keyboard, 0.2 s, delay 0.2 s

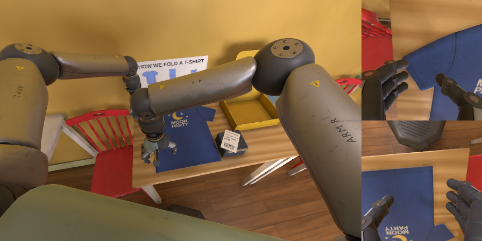R -87 548 249, -1 100 -1, -98 -1 -19, 90, tips 0 -58 145, 23 50 146, 0 50 146, -23 50 146. L -222 613 530, 1 100 0, 98 -1 18, 46, tips 0 33 145, 23 -31 147, 0 -31 147, -23 -31 147. Base. Head 11 52. Camera 684, 0 79 62, 100 0 0

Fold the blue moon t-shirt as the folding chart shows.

R> f17 x30 thumb 0 6 0 index 0 -7 0 middle 0 -7 0 ring 0 -7 0 L> f5 s1 x1
